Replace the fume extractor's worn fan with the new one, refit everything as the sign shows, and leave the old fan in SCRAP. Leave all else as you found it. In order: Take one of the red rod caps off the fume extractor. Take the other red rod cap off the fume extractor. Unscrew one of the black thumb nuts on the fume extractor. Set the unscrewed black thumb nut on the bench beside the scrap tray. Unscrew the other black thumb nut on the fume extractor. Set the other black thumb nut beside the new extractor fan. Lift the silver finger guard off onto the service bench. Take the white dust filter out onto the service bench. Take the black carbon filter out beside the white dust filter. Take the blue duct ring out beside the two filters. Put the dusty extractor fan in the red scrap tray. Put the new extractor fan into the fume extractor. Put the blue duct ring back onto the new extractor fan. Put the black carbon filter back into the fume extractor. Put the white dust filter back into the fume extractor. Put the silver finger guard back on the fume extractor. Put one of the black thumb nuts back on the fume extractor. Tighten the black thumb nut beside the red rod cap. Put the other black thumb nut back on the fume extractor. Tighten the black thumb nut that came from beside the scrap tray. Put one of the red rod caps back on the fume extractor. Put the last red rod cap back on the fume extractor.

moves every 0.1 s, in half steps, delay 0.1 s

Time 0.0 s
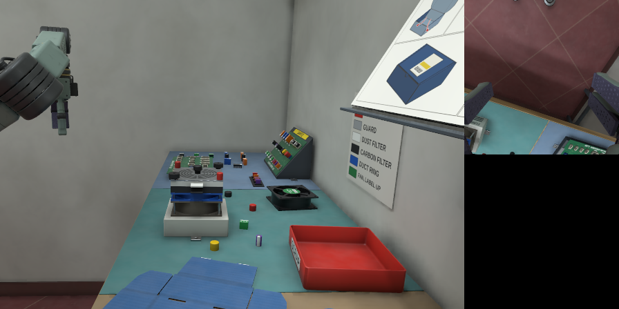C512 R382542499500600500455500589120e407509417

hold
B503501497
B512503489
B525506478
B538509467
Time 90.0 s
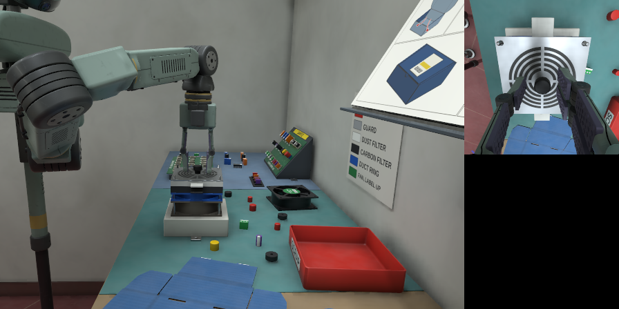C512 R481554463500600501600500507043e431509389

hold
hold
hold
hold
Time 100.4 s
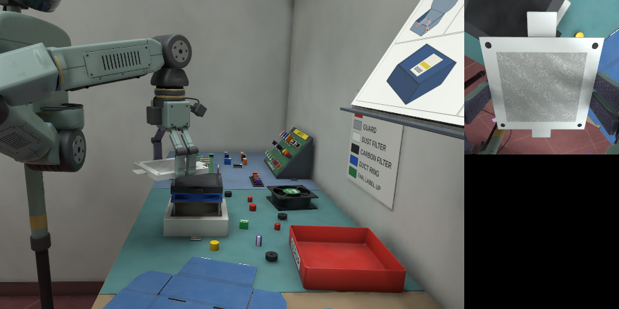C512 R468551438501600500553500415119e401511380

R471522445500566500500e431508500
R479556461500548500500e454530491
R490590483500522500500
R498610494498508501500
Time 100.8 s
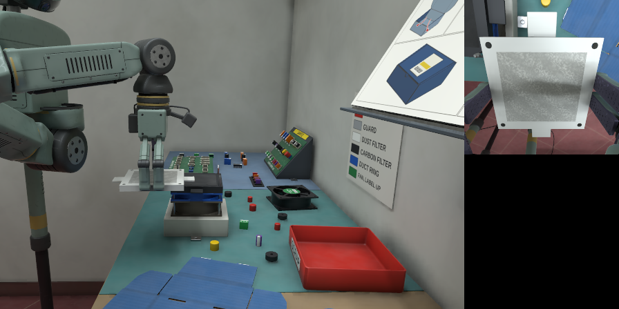C512 R462556427500600500510500401119e387513380

R499612498
R500608500
R501596502
R501572502
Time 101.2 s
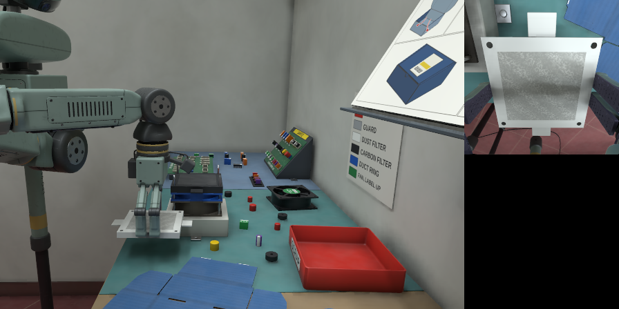C512 R461580427499600499507499400119e387522377

R500546500
R500520500
R500506500
hold
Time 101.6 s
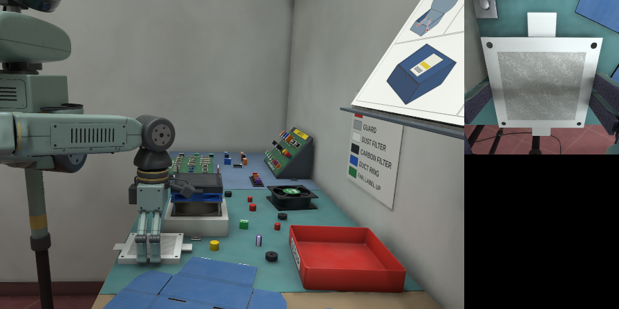C512 R461591427500600499507499400119e388526375

hold
R500500503
R499500508500500500510
R498500518
R499500523503500500500
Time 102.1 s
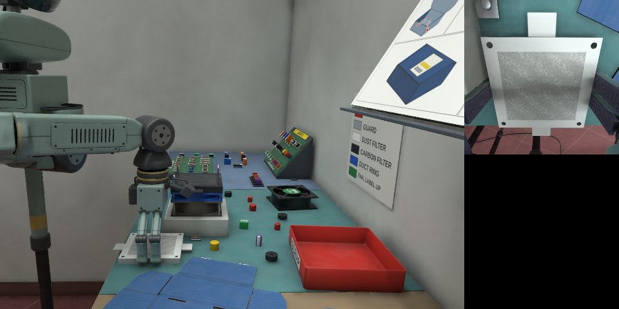C512 R461591427500600499507499400120e388526375

R500498520507500500500
R498496518512498499500
R500494517517498500500
R499492516523498501500
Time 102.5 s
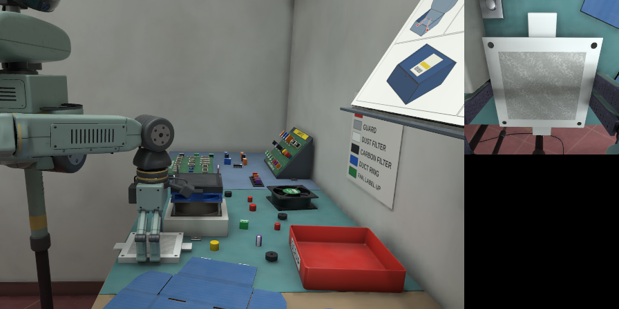C512 R461591428500600502506502400120e387527375

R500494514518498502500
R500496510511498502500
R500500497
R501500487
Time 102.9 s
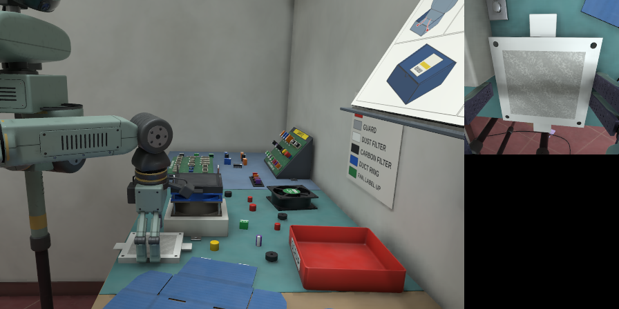C512 R461589428499599512506512401120e384531375

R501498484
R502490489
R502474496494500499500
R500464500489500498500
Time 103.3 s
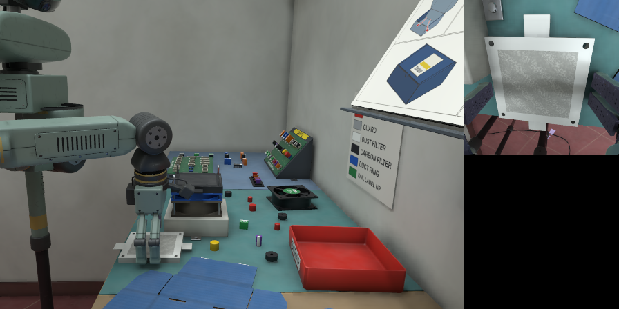C512 R461589426499599514507514401120e383532375

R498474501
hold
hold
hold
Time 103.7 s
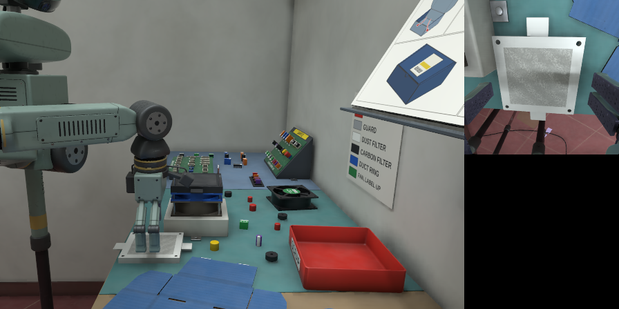C512 R461583426500600509507509401120e383527375

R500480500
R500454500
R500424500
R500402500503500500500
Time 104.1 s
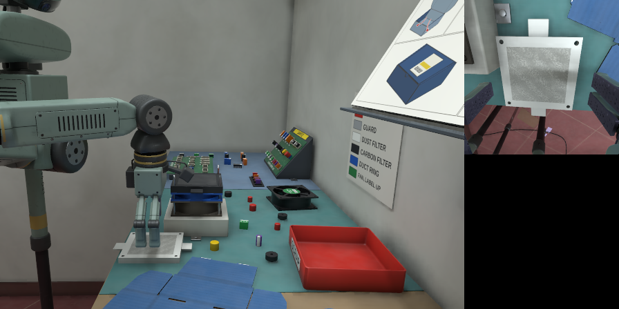C512 R461579426500600509507509401120e383525376

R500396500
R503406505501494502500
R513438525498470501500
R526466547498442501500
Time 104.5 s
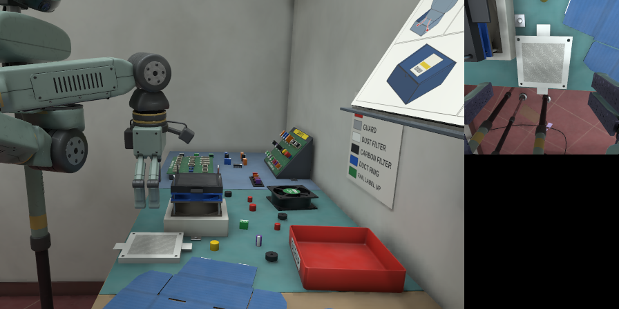C512 R461559426500600510508510401120e384517378

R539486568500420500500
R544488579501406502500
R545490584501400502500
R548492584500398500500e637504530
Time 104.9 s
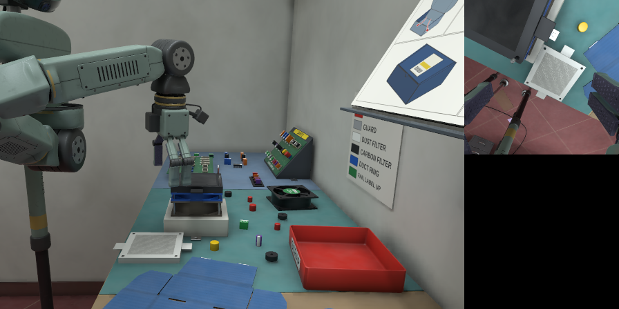C512 R469553439494600508558509419120e406517378

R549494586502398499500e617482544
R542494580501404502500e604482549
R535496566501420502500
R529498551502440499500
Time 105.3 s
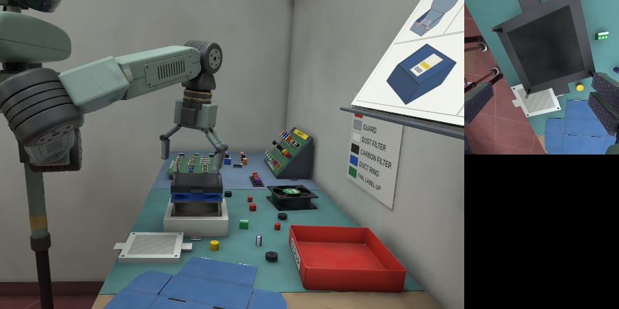C512 R478552457490599502597511479120e431515386

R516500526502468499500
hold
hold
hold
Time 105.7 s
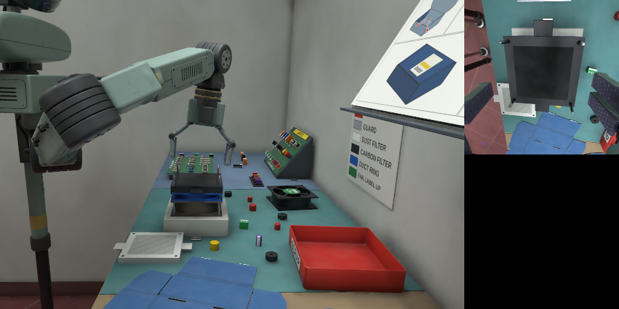C512 R482551463489599499599511507120e441516391

R500514500
R500530500
R500542500e491500494
R500542500e482484496
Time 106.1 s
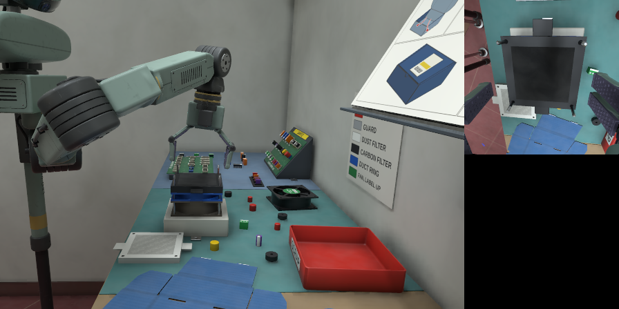C512 R482555463489599499599511507120e441518391

R499540498e485488496
R499532498
R497520500
R494506499
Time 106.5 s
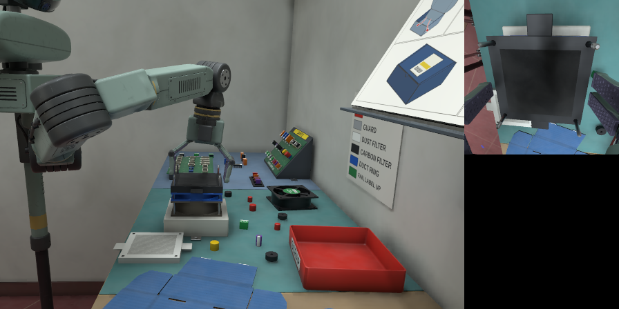C512 R482563463489599499599511507120e439517390

R490500500
R487500499499500498500
R488502501499500496500
R490504500501500492500
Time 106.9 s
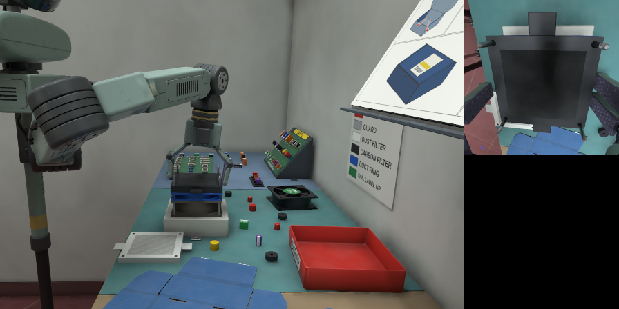C512 R481564463490600499599510507120e438517389

R490506500502500489500
R490506500501500487500
hold
R490500500499500498490
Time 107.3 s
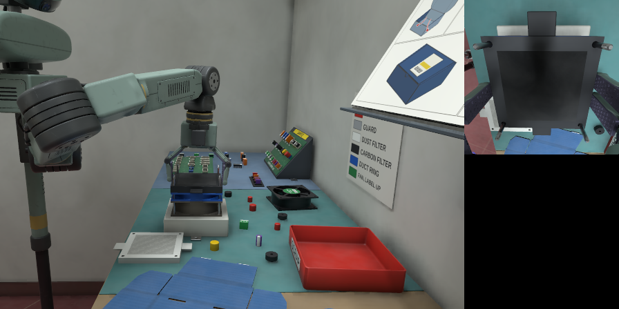C512 R481565463499600500600501506120e435518387

R496498501
R500498500
R501500502
hold
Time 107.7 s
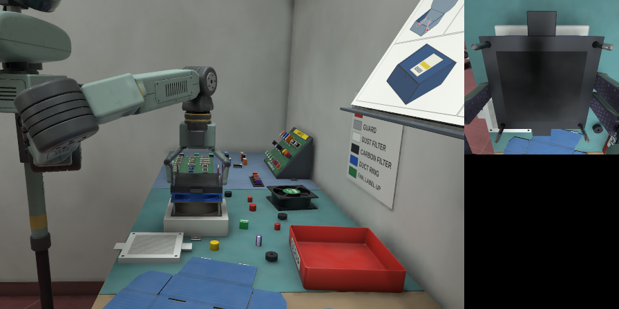C512 R481565463500600500600500507120e434518387

hold
R500500500
hold
R500500500500500500500
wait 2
R500492500
R500482500
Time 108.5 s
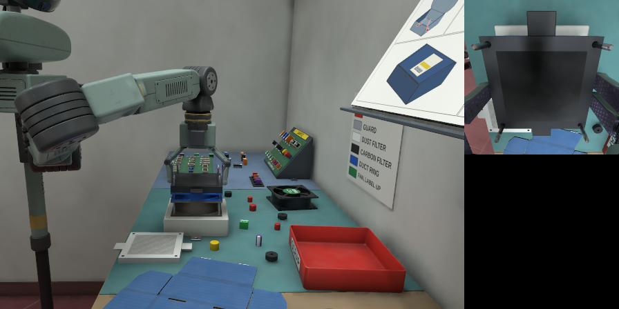C512 R481565463500600500600500507119e435518387

R500472500
R500468500
R500464500
R498464501
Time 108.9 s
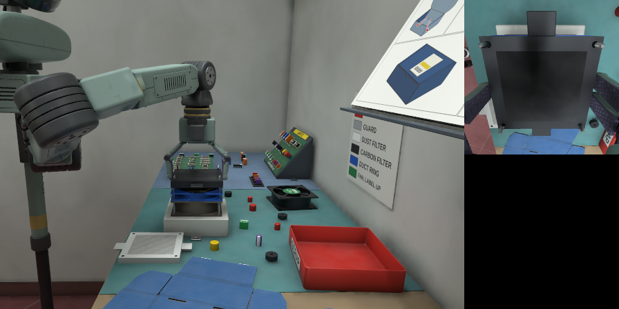C512 R481562463502600499600498507119e434516387

R498466501
R500468500
R500468500
R500470500
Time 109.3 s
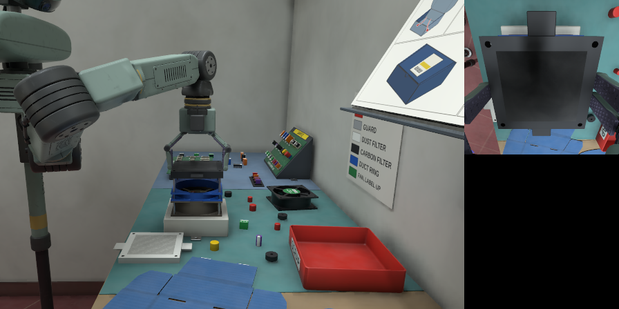C512 R481556463502600499600498507119e434513388

R500472500
R500474500
R500488500
hold
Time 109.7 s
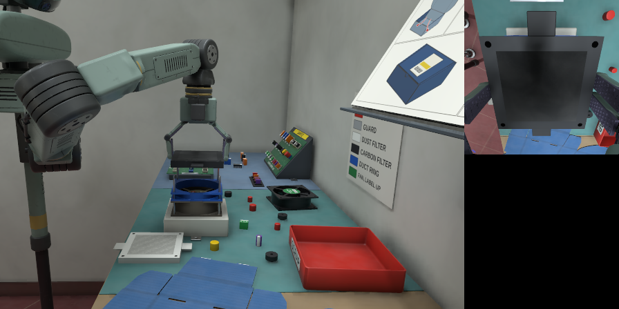C512 R481550463500600500600500507119e434511389

hold
hold
R491500484500520500500
R481500467500542500500
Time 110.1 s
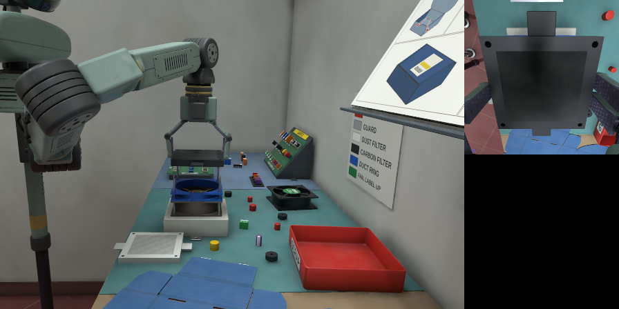C512 R481550463500600500600500507119e434511389

R474500453500558500500
R469500446500566500500
R468500444500568500500e428498478
R469498443500570500500e437512476
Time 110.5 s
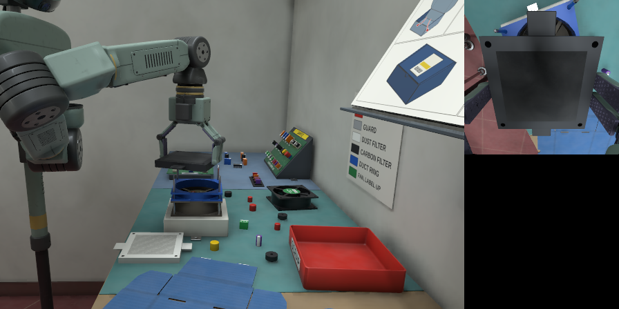C512 R476550454500600500595500468119e421509385

R469500443501570502500
R469500443500570503500
R468500442498572501500e424496493
R469500443500570500500e431508493
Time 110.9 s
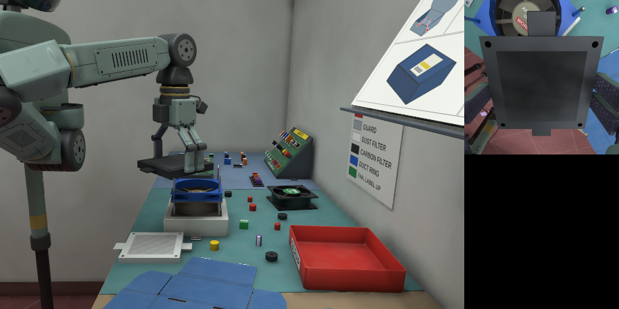C512 R469550442500600500566500425119e405509381

R469506443500570500500e433514492
R469514446498566501500e432508497
R477546460498550501500
R488580476500530500500
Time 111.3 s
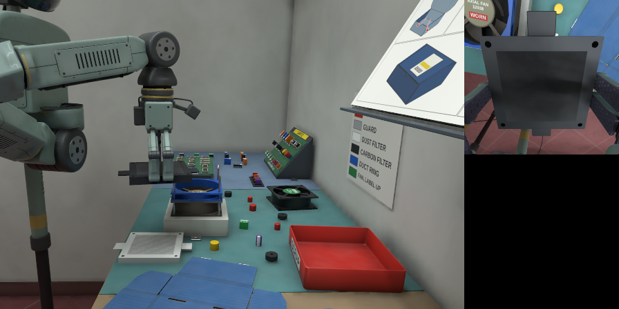C512 R463551430500600500520500402119e390512380

R495602489500514500500
R498606497
R500602500
R501594502
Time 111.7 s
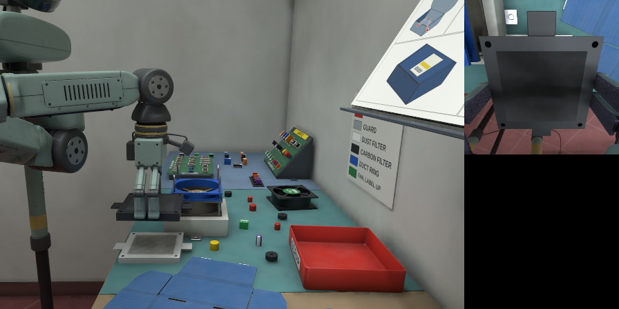C512 R461571427500600500506500400119e386519378

R501568502
R500542500
R500518500
hold
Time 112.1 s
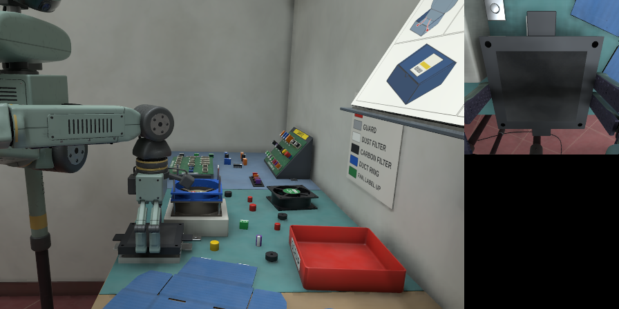C512 R461586427500600500507500400119e387525376

hold
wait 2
R500504503
R500506507500500500510
R499506516
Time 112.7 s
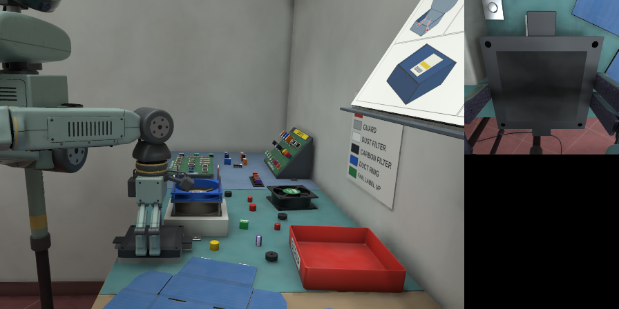C512 R461587427500600500507500400119e387525375

R498502521
R498498521506500501500
R498496518510500500500
R500492517518498502500
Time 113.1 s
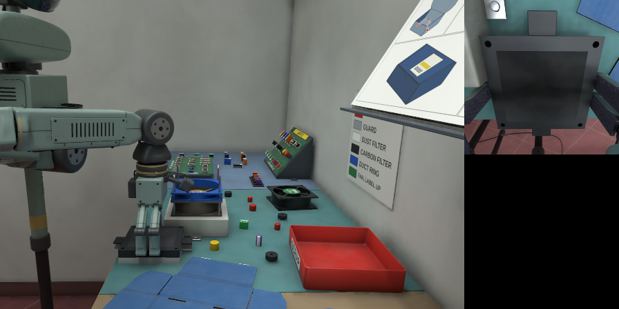C512 R461588428500600500505500400120e388525375

R499490516523498501500
R500492514520498500500
R501496509
R502500499
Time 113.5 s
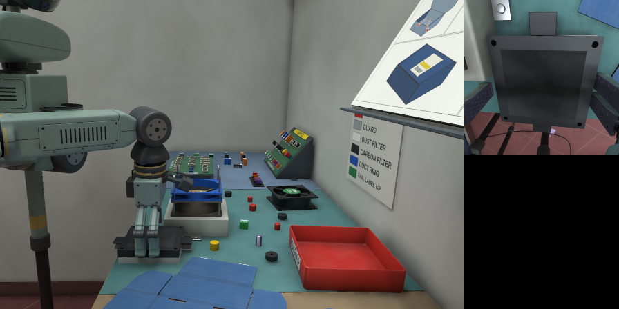C512 R461586428500599511505511401120e384530375

R501500487
R501496484503498500500
R501490487
R500476497494500499500
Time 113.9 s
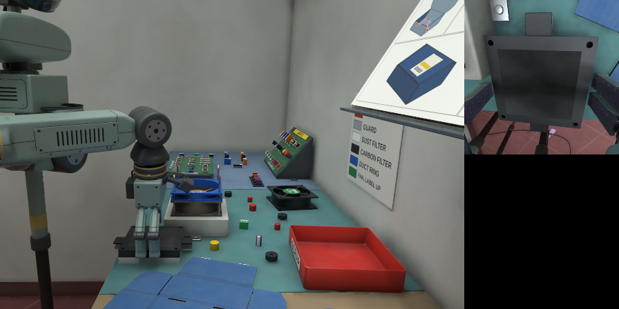C512 R461586426499599513506513401120e383531375

R500464500490500500500
R500472500493500500500
R500490500497500500500
hold
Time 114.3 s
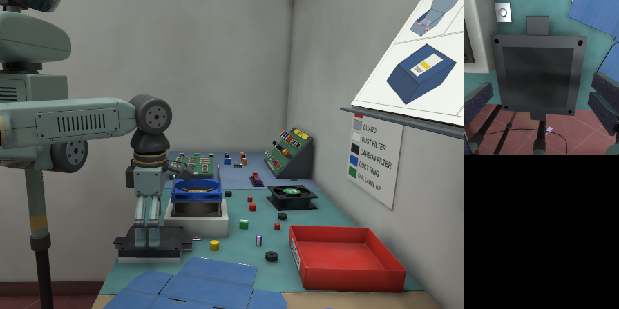C512 R461580426499600509506509401120e383527376

hold
R502482499
R502458499
R500430500498500501500
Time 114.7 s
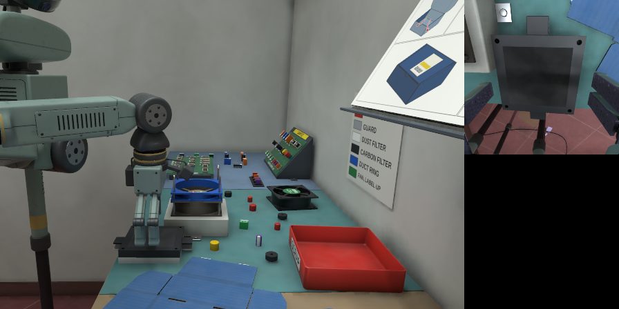C512 R461579426500600509506509401120e383526376

R501408502497498500460
R511400512497486500460
R523406525500470500460
R543426550501444502460
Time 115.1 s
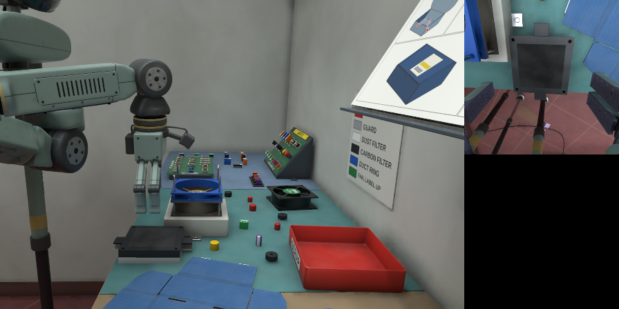C512 R462561426500600507510507401115e385518378

R560454568501420502460
R571474579501406502460
R572488581500406500460
R572496581499404498460
